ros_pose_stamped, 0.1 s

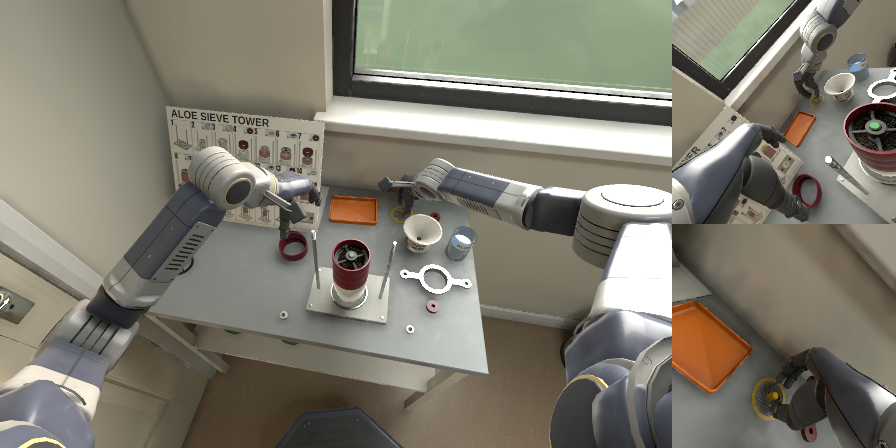R 661 -254 45, 0 0 -100, 100 -9 0, 24, tips 15 27 124, 24 66 125, 7 66 125, -10 40 66, -22 39 59. L 516 33 201, 5 -3 -100, -78 62 -6, 92, tips 15 7 125, 24 -100 125, 6 -100 126, -10 -40 66, -21 -39 59. Base. Head -5 52. Camera 110 -7 684, 62 -6 -79, -9 -100 0
right_pose: {position: {x: 0.6608, y: -0.2539, z: 0.0454}, orientation: {x: 0.737, y: 0.676, z: -0.002, w: 0.002}}
right_gripper: {position: 0.0242}
right_thumb: {thumb_x: 0.0148, thumb_y: 0.0271, thumb_z: 0.1243}
right_index: {index_x: 0.0238, index_y: 0.0661, index_z: 0.1252}
right_middle: {middle_x: 0.0066, middle_y: 0.0664, middle_z: 0.1248}
right_ring: {ring_x: -0.0099, ring_y: 0.0404, ring_z: 0.0661}
right_little: {little_x: -0.0216, little_y: 0.0389, little_z: 0.0593}
left_pose: {position: {x: 0.5158, y: 0.0333, z: 0.2008}, orientation: {x: -0.434, y: 0.900, z: -0.024, w: 0.018}}
left_gripper: {position: 0.0919}
left_thumb: {thumb_x: 0.0152, thumb_y: 0.0067, thumb_z: 0.1247}
left_index: {index_x: 0.0238, index_y: -0.1002, index_z: 0.1253}
left_middle: {middle_x: 0.0064, middle_y: -0.1002, middle_z: 0.1255}
left_ring: {ring_x: -0.0097, ring_y: -0.0401, ring_z: 0.0660}
left_little: {little_x: -0.0214, little_y: -0.0390, little_z: 0.0592}
base: {forward: 0.0000, left: 0.0000, turn_left: 0.000}
head: {pan: -0.089, tilt: 0.900}

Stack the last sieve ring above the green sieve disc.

right_pose: {position: {x: 0.6608, y: -0.2541, z: 0.0452}, orientation: {x: 0.737, y: 0.676, z: -0.002, w: 0.002}}
right_thumb: {thumb_x: 0.0149, thumb_y: 0.0270, thumb_z: 0.1242}
right_index: {index_x: 0.0238, index_y: 0.0667, index_z: 0.1252}
right_middle: {middle_x: 0.0065, middle_y: 0.0665, middle_z: 0.1248}
right_ring: {ring_x: -0.0099, ring_y: 0.0404, ring_z: 0.0662}
right_little: {little_x: -0.0214, little_y: 0.0389, little_z: 0.0593}
left_pose: {position: {x: 0.5332, y: 0.0458, z: 0.1486}, orientation: {x: -0.416, y: 0.909, z: -0.015, w: 0.013}}
left_gripper: {position: 0.0917}
left_thumb: {thumb_x: 0.0153, thumb_y: 0.0067, thumb_z: 0.1248}
left_index: {index_x: 0.0238, index_y: -0.1002, index_z: 0.1254}
left_middle: {middle_x: 0.0063, middle_y: -0.1000, middle_z: 0.1255}
left_ring: {ring_x: -0.0098, ring_y: -0.0405, ring_z: 0.0659}
left_little: {little_x: -0.0210, little_y: -0.0391, little_z: 0.0585}
base: {forward: -0.0001, left: 0.0000, turn_left: 0.000}
